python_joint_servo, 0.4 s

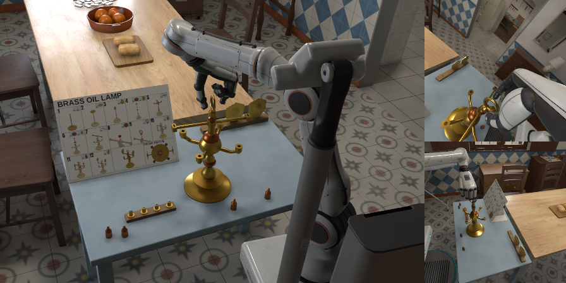R joints -35 13 82 -77 123 68, 547 180 1128, 0 0 -100, 22 -98 0, 26, tips 21 34 177, 22 100 178, 9 62 105, -14 57 94, -30 55 85. Torso joints 462. Camera -686 578 1975, 75 -24 -62, -27 -96 5
arm.servo_j([-0.610, 0.234, 1.427, -1.345, 2.145, 1.193])
arm.gripper.move(0.026)
arm.move_thumb(0.021, 0.034, 0.177)
arm.move_index(0.022, 0.100, 0.178)
arm.move_middle(0.009, 0.062, 0.105)
arm.move_ring(-0.014, 0.057, 0.094)
arm.move_little(-0.030, 0.055, 0.085)
torso.move(0.462)

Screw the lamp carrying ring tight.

arm.gripper.move(0.009)
arm.move_thumb(0.022, 0.045, 0.177)
arm.move_index(0.028, 0.089, 0.178)
arm.move_middle(0.008, 0.060, 0.095)
arm.move_ring(-0.014, 0.055, 0.086)
arm.move_little(-0.029, 0.054, 0.078)
